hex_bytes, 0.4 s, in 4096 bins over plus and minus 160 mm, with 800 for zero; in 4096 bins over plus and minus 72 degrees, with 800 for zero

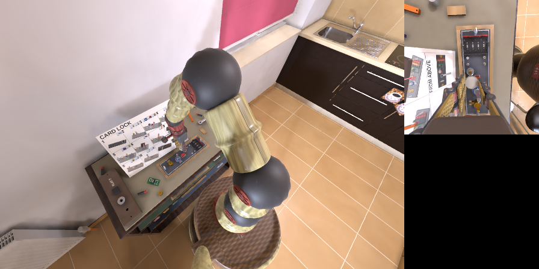R -120 804 427, 1 100 0, 67 0 -74, 30. Base. Camera 901, 0 84 54, 100 0 0

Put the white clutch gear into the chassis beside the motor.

7D47E888D800800800D7A800800800
